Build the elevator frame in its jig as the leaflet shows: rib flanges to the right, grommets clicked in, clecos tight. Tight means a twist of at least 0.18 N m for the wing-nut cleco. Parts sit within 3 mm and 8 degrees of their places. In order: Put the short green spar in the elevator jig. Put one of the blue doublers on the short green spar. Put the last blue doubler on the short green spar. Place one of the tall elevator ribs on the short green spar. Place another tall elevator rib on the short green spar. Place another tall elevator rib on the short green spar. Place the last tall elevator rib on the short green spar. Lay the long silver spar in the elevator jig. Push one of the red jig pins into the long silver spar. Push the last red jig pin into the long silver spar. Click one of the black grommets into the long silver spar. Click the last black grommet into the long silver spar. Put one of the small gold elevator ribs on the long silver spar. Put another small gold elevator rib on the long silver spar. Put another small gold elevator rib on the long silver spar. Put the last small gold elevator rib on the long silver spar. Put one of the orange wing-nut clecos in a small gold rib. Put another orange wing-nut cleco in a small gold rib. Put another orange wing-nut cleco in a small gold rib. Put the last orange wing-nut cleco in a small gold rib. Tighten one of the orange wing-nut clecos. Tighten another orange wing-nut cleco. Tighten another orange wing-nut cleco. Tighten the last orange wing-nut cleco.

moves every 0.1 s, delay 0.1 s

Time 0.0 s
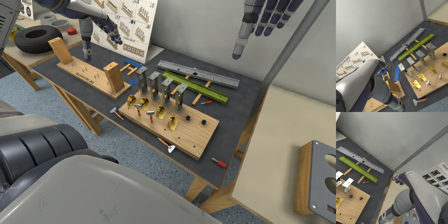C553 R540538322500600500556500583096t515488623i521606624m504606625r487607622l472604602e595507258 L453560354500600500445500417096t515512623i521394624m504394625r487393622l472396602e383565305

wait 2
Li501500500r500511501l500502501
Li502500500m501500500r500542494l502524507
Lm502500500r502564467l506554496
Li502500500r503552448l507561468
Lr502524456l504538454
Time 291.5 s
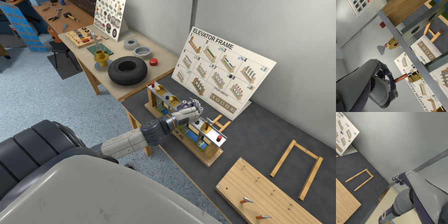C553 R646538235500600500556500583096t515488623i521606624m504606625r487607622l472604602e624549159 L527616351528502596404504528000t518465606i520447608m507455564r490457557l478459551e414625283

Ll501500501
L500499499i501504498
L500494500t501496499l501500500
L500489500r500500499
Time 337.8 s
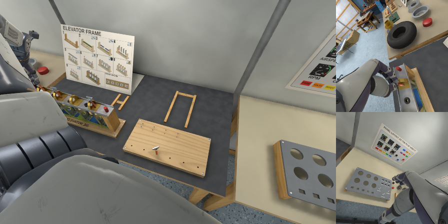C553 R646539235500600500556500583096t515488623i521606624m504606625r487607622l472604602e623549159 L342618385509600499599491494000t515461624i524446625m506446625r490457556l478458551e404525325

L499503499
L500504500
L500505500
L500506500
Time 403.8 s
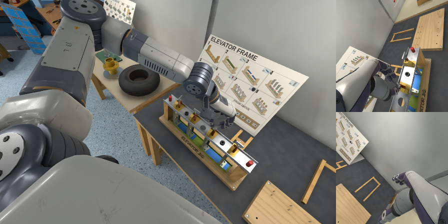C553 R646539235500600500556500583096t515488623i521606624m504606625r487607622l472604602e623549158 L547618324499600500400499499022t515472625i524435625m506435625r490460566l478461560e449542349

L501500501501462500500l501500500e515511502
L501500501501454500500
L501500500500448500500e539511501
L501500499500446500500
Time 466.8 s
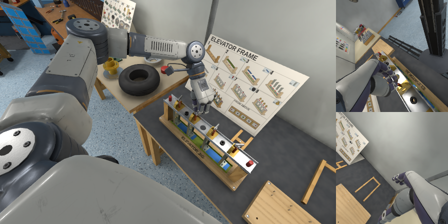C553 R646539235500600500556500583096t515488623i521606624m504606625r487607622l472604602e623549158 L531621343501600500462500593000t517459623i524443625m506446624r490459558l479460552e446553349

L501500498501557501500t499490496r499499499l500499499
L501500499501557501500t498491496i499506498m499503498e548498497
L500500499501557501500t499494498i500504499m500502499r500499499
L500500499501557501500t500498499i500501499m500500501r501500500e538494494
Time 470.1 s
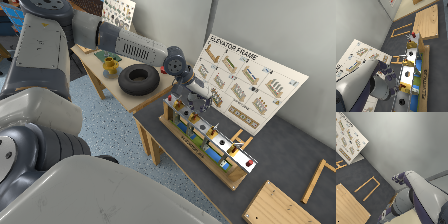C553 R646539235500600500556500583096t515488623i521606624m504606625r487607622l472604602e623549158 L531617343499600500400499507022t515472624i524435625m507435625r490460566l478461560e431539345

L499500500500472500500e492516500
L500500501500472500500e494525501
Re500500500 L500504501500467500500t500495500i500505500m500505500e499534503
Re499498498 L501510501500458500500e508545505
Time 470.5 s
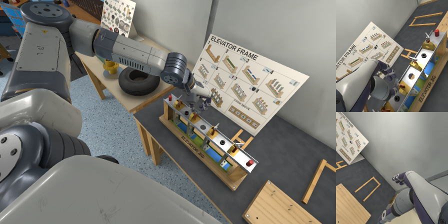C553 R646538235500600500556500583096t515488623i521606624m504606625r487607622l472604602e624549159 L531617343499600500406499466022t515472624i524435625m507435625r490460566l478461560e429543345

L501511501501461499500t500495500i500505500e513540505
L501507500501488499500t500495500i500505500m500505500e504523500
Re500500500 L501502500500516500500t500495500i500505500m500505500e490503497
L499502500500534501500t500498500i500501500m500501500
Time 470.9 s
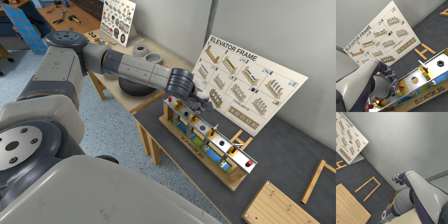C553 R646540235500600500556500583096t515488623i521606624m504606625r487607622l472604602e623550158 L531622343500600500422500437009t515465625i524441626m507441625r490460566l478461560e431560346

Re502502501 L498502499500541501500t501488496i499506498m499504498r500499499l501500498e489482497
Re499500501 L499501500499541500500t502479491i497511495m499508495r500500497e497474499
L500500501499537499500i497513495l501500497
L501500501500534499500i497513495m500508497r500500497
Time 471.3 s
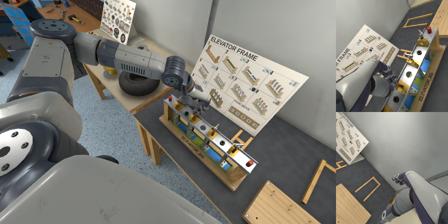C553 R646539235500600500556500583096t515488623i521606624m504606625r487607622l472604602e624550158 L531621343499600500401499489001t515459623i523442625m506445624r491460564l479461558e428552345

L501500501500535500500t502483493i498513495m500509496r500500497l501500497
L500500501500537500500t502482492
L500500500499539499500t501483493i499511496m499508496r499500497l500500498
L500500500500544500500t501484494i499509497m499507496r499500497l500500498e525511507
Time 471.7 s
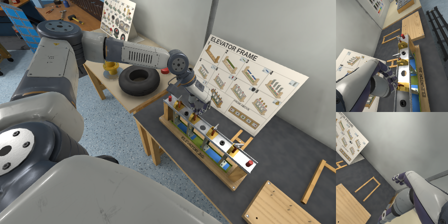C553 R646539235500600500556500583096t515488623i521606624m504606625r487607622l472604602e623550158 L531621343499600501408499540000t516460623i523444625m507445624r491460561l480461555e431553346

L501500500500550500500t500486495l500500498
L501500499500553500500t500488496i498508497m499506497r500499498l500499498e543508508
L501500499500554500500t500490496i498507497m499505497
L501500500500555501500t500492497i499506498m500504498r500499499l500499499e552500504
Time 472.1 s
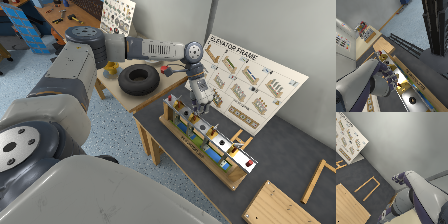C553 R646539235500600500556500583096t515488623i521606624m504606625r487607622l472604602e623549158 L530621343501600500458500591000t516460623i524444625m506446624r490460558l479460553e444558349

L501500500500554501500t500493497m500502499r500499499l500499499
L501500500501554501500t500492497r500499499e547497498
L500500500501555501500
L500500499501555501500t500496499i499503499m500501500e539494495
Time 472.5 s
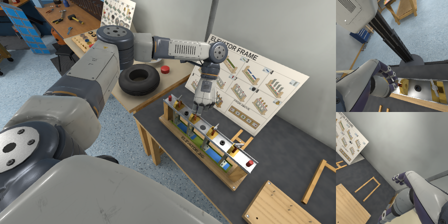C553 R646539235500600500556500583096t515488623i521606624m504606625r487607622l472604602e623550158 L531621343501600500536500593000t516461623i524444625m506446623r490459557l478459552e464558349

L500500499501554501500t500501500i500499500m500499500r500501501e533484495
L501500500501539501500t500503500i500497500m500497500e523481495
L501500501501518501500t499504500i500496500m500495500
Lt499508500i500493499m500492501r500500502l501502502
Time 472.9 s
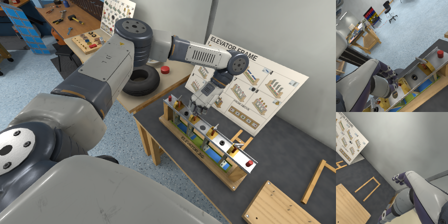C553 R646540235500600500556500583096t515488623i521606624m504606625r487607622l472604602e623550158 L531621343500600499584500554005t517463624i524441626m506445623r490460557l478459551e477553348

Lt498508500i499493499m500492501r500500502l501503503
L499500501501500500500t499506501i500496500m500494502r500499505l500501505
Lr500500504
Lm500498501l500500503
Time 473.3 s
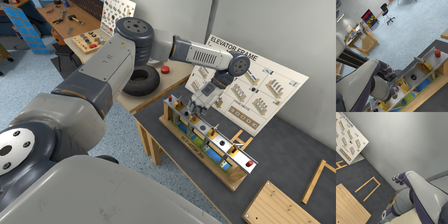C553 R646540235500600500556500583096t515488623i521606624m504606625r487607622l472604602e623550158 L531621343500600500585500552021t515471624i524434625m506436625r490459561l479461555e478552347

L500498500500493500500r500500502
L500492500501472500500r500500502l500500502
Re501500500 L499489501501453500500l500500502e475499505
L499492502500445499500r500500502e467500506
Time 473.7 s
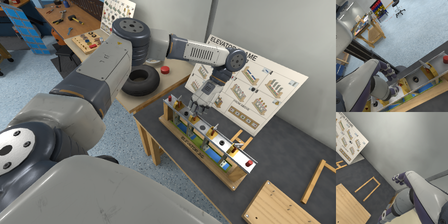C553 R646540235500600500556500583096t515488623i521606624m504606625r487607622l472604602e623550158 L531619343500600501568499573022t515472625i524435625m506435625r490459564l478461558e475553348

L499497501500443499500e459502505
L499500500500443500500
Re500501500 L500500500500443500500e451499501
L500500499500443499500
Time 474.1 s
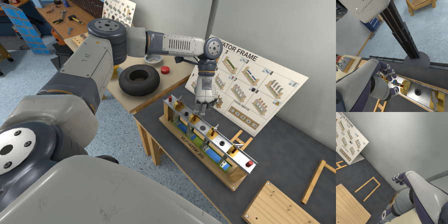C553 R646540235500600500556500583096t515488623i521606624m504606625r487607622l472604602e623550158 L531618343499600501493499600022t515472625i524435625m506435625r490459566l478461559e459554350

L500499499500443499500e447494494
L500499500500443499500
L500499500500447499500e462483491
L500499499500455498500
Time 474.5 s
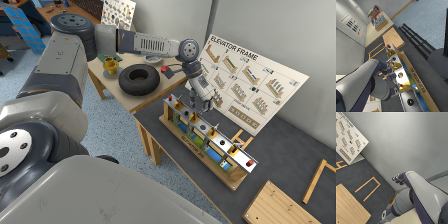C553 R646539235500600500556500583096t515488623i521606624m504606625r487607622l472604602e624549158 L531617344498600500422498562022t515472625i524435625m506435625r490459566l478461559e439550348

L500500499500462499500e482477493
L501501499500466499500
L501499500501469499500
L500500499500471500500e496493498
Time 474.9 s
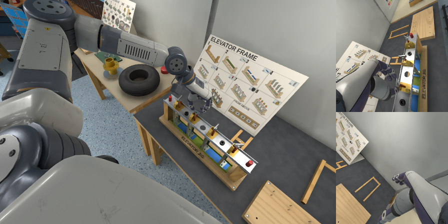C553 R646539235500600500556500583096t515488623i521606624m504606625r487607622l472604602e623550158 L531618344499600500401499511022t515472625i524435625m506435625r490459566l478461559e431542345

L500500499500471500500e494510500
L499501499500470500500t500494500i500504500m500505500e494521501
L500505500501465500500i500505500e498531503
Re500501501 L501511501501459500500t500494500m500505500e508542505
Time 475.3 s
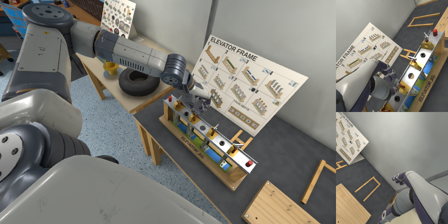C553 R646540235500600500556500583096t515488623i521606624m504606625r487607622l472604602e623550158 L530619343499600499405499468017t515469625i524437625m506437626r490459566l478461559e429544345

L502511502501468499500t500495500i499500500m500505500e508536504
L501506501500496499500t500495498i499502499m500503499e498518499
L500501500500520500500t501483494i498509497m500508496r500500498l501499498e490502496
L499500500500533500500t502483493i499510497m500508496r500500497e489486497
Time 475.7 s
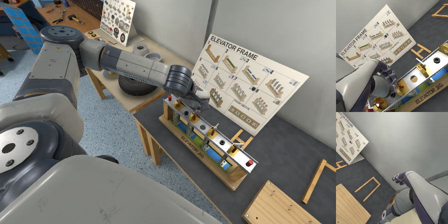C553 R646539235500600500556500583096t515488623i521606624m504606625r487607622l472604602e623550159 L530621343500600500416500445007t515463624i523440625m506443625r490459566l478461559e430557345

Re499501499 L499501499500537500500t501488496i499508498m500505498l501500497e497473499
L500501501500536500500r499500497l500500498e501474500
L501500502500533500500t501489496i499507498m500505498l500500498
L501500502499532500500t501487495i499508497m500506497r500499498e507496502
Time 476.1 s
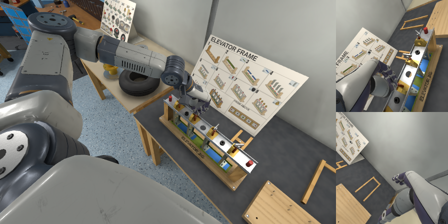C553 R646539235500600500556500583096t515488623i521606624m504606625r487607622l472604602e623549158 L531622343499600500400499494001t516459623i523442625m506445624r490460562l479461556e428548345

L500501501499534500500t501486494i499509497r500499498l500499498
L500500500500537500500t501484494i498509497m499507497
L500500499500540500500t501484493i498509497m499507496r500499498l500499498e519514506
L501501500500545500500t501483493i498510497m499508496r500499498
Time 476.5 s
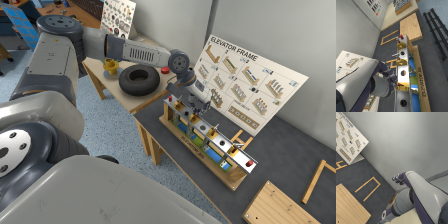C553 R646539235500600500556500583096t515488623i521606624m504606625r487607622l472604602e624550158 L531622343499600500410499543000t516459623i524443625m506445624r490459560l478460554e432550346

L501501500500550500500t501482492i498511496m499509495r500499498l500499498
L501500500500552501500t501483493r500499498e545508508
L500500500500552501500t501484494i498509497m500507497
L501500500500553501500t501485494m501506497r500499498l500500499e550500503
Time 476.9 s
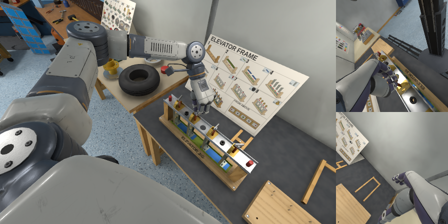C553 R646539235500600500556500583096t515488623i521606624m504606625r487607622l472604602e624549158 L531621343500600501461499592000t516459623i523443625m505447623r490457557l478459552e446554349

Re499497498 L501500499500554501500t501486495m501505498
L500500500501553501500t500488496i499508497m500504498
L499501500501553500500t499490496i499506497
L499501500501553501500t499496498i499503499m500502499
